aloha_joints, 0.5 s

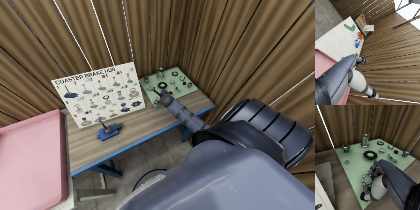R joints -4 22 -5 104 -9 -61 88, 523 -350 871, 45 22 -87, 46 -89 1, 22, tips 16 20 107, 17 71 108, 6 43 74, -10 40 66, -22 39 59. L joints 28 16 24 143 -5 -95 114, 476 444 1339, 100 1 7, -2 -92 40, 96, tips 15 12 123, 21 -106 124, 4 -106 125, -13 -107 122, -28 -104 102. Torso joints 817. Base. Head -36 55. Camera 108 -43 1518, 47 -34 -82, -59 -80 0
[0.483, 0.279, 0.427, 2.491, -0.092, -1.661, 1.985, 1.00, 0.015, 0.012, 0.123, 0.021, -0.106, 0.124, 0.004, -0.106, 0.125, -0.013, -0.107, 0.122, -0.028, -0.104, 0.102, -0.068, 0.389, -0.079, 1.810, -0.165, -1.069, 1.543, 0.23, 0.016, 0.020, 0.107, 0.017, 0.071, 0.108, 0.006, 0.043, 0.074, -0.010, 0.040, 0.066, -0.022, 0.039, 0.059, 0.817, 0.000, 0.000, 0.000, -0.636, 0.953]

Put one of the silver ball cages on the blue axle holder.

[0.483, 0.279, 0.427, 2.491, -0.092, -1.661, 1.985, 1.00, 0.015, 0.012, 0.123, 0.021, -0.106, 0.124, 0.004, -0.106, 0.125, -0.013, -0.107, 0.122, -0.028, -0.104, 0.102, -0.068, 0.389, -0.079, 1.809, -0.165, -1.069, 1.543, 0.07, 0.016, 0.025, 0.105, 0.017, 0.066, 0.106, 0.006, 0.043, 0.068, -0.010, 0.040, 0.061, -0.020, 0.039, 0.055, 0.817, 0.000, 0.000, 0.000, -0.634, 0.954]
